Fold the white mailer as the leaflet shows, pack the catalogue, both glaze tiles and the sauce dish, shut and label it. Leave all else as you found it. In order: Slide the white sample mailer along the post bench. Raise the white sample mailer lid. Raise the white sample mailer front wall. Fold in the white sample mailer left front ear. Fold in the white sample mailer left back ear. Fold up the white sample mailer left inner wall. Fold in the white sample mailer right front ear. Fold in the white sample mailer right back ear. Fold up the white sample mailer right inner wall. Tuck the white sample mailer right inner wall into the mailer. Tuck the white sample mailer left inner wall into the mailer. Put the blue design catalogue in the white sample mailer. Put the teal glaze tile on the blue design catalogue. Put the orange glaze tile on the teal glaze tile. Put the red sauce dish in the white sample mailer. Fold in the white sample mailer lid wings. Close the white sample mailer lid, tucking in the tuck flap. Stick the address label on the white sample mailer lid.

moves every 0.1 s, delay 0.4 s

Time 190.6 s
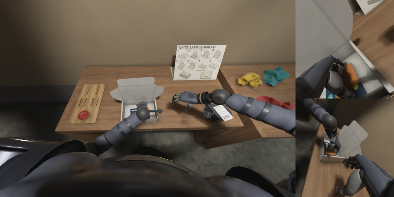C558 R550636322488599506414486549072t515503624i521590626m504590626r488592621l473593608e631567256 L494672330500600500509500400060t515505624i515402626m506456574r490459564l478460558e431628256 E508557

L500463500
L497449500e500498511
L491449499e497498512
L478463498l501500500e487497505
L461480496e470494494
L447494494e455491485
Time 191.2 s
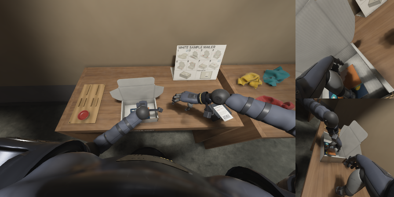C558 R550636322488599506414486549072t515503624i521590626m504590626r488592621l473593608e631567255 L494665330500600500509500400066t515508624i515398625m506456574r490459566l478461560e432628256 E508557

L441499493e449486480
L440500493e448481477
L441500493e448476476
L442500493e449471476
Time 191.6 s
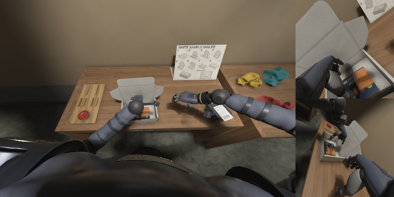C558 R550636322488599506414486549072t515503624i521590626m504590626r488592621l473593608e631567255 L484649329500600500509500400068t515510624i515397624m506456574r490459566l479461560e425627258 E508557

L442500493e450465476
L441501494500501500500e452458476
L441502494500502500500e454452476
L441504495500505500500
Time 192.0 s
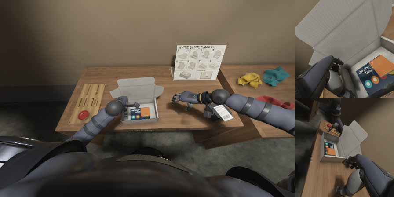C558 R550635322488599506414486549072t515503624i521590626m504590626r488592621l473593608e631567256 L460648326500600500509500400068t515510623i515397625m506456574r490459566l479461560e403619248 E508557

L441505497500508501500
L442506498500511501500
L442508499500513500500
L443509499500514500500e482450499
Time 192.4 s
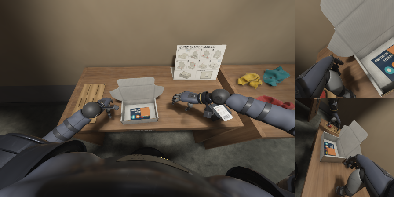C558 R550635322488599506414486549072t515503624i521590626m504590626r488592621l473593608e631567256 L434649323500600500508500400068t515510623i515397625m506456574r490459566l479461560e382601238 E508557

L445508500500514500500e489463501
L450507499500512500500e492470505
L458506500500510500500e494476509
L465505500500509500500e497487507
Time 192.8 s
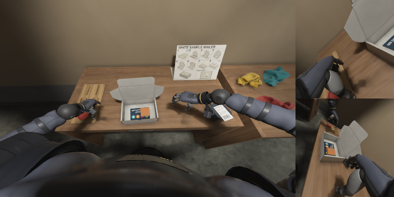C558 R550635322488599506414486549072t515503624i521590626m504590626r488592621l473593608e631567256 L409651322500600500492500400068t515510623i515397625m506456574r490459566l479461560e367576233 E508557

L467504500500508500500e501504497
L478503499500505500500
L492501499
L499500499500501500500
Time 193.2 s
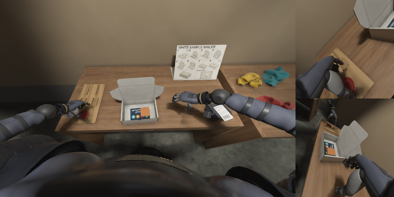C558 R550635322488599506414486549072t515503624i521590626m504590626r488592621l473593608e631567256 L388655322500600500474500403068t515510623i515397625m506456574r490459566l479461560e363561235 E508557

hold
hold
hold
hold
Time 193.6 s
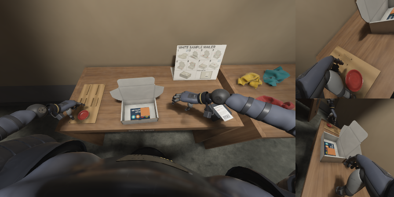C558 R550635322488599506414486549072t515503624i521590626m504590626r488592621l473593608e631567256 L378656322500600500467500406068t515510623i515397625m506456574r490459566l479461560e364563234 E508557

hold
hold
hold
hold
hold
